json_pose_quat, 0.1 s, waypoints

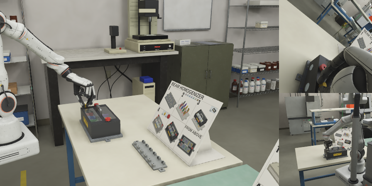R 514 64 116, -2 -15 -99, 87 -49 6, 3, tips 21 53 176, 33 76 178, 9 78 178, -15 61 79, -31 59 72. Camera -135 -1315 625, 58 76 -29, 80 -60 0
{"arm": {"position": [0.514, 0.064, 0.116], "rotation": [0.063, 0.863, 0.500, -0.045], "gripper": 0.003, "thumb": [0.021, 0.053, 0.176], "index": [0.033, 0.076, 0.178], "middle": [0.009, 0.078, 0.178], "ring": [-0.015, 0.061, 0.079], "little": [-0.031, 0.059, 0.072]}}

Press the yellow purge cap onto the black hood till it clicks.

{"arm": {"position": [0.514, 0.065, 0.119], "rotation": [0.063, 0.863, 0.499, -0.044], "gripper": 0.000, "thumb": [0.023, 0.075, 0.169], "index": [0.032, 0.066, 0.174], "middle": [0.008, 0.066, 0.172], "ring": [-0.015, 0.062, 0.079]}}
